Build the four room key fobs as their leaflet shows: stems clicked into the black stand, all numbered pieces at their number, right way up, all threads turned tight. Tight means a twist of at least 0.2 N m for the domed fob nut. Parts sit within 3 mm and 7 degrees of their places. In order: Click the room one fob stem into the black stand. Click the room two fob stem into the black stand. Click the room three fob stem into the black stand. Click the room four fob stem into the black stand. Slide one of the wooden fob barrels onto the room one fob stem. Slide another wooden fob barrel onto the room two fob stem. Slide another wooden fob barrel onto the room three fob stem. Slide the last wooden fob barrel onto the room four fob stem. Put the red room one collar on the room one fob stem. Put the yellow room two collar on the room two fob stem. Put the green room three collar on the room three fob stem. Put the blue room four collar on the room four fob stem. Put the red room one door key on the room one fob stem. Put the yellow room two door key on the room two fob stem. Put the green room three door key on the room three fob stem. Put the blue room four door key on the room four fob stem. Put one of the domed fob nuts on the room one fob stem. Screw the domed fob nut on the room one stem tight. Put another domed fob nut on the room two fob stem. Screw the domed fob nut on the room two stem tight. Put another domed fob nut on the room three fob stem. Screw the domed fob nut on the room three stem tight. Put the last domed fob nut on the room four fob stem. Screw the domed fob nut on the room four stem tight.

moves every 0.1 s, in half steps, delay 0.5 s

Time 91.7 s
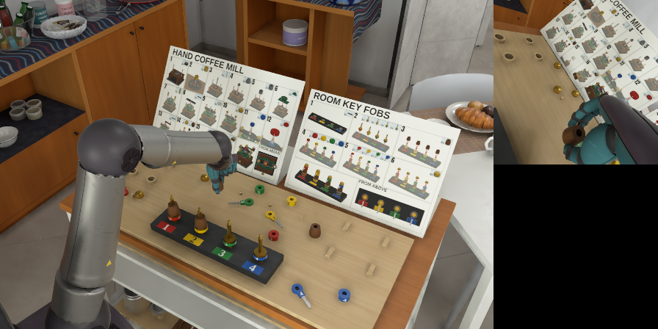C539 R478714494500600501503499600023t515527624i524565625m506565625r490541557l479541552e441617398

R519510423
R512522454
R505520480
hold
hold
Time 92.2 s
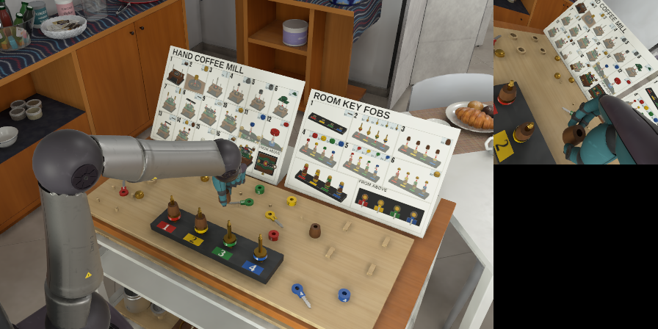C539 R485706469500600501503499600022t515527624i524565625m506565625r490542556l478542551e431614385

hold
hold
hold
R498498500
hold
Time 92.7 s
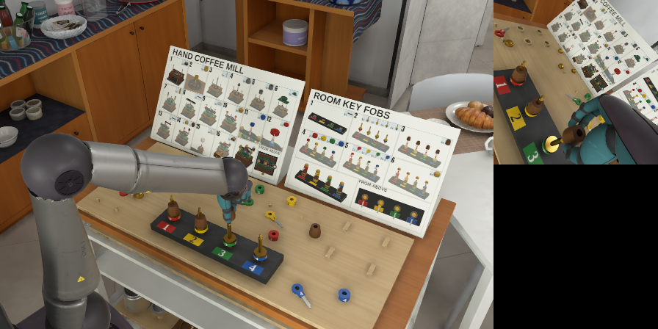C539 R487709461500600500502500600022t515527624i524565625m506565625r490542556l478542551e430614385

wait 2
R498508498
R498516496502500500500
R498522496
R500520496504500500500
R500518496
R500516498
R500514498
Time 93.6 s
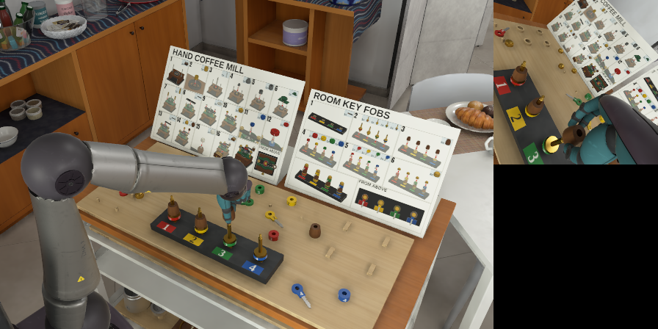C539 R486710461500600500502500600022t515527624i524565625m506565625r490542556l478542551e431614385

R500512498
R498508498
hold
hold
hold
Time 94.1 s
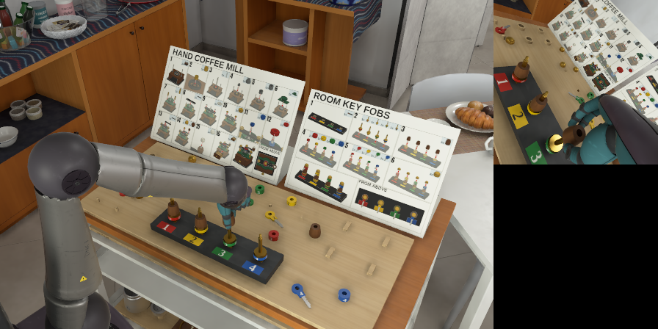C539 R486714461500600502502498600022t515527624i524565625m506565625r490542556l478542551e433614386

R500510498t501518495r500501500
R500520498
R500532498
R500536498
R498536498
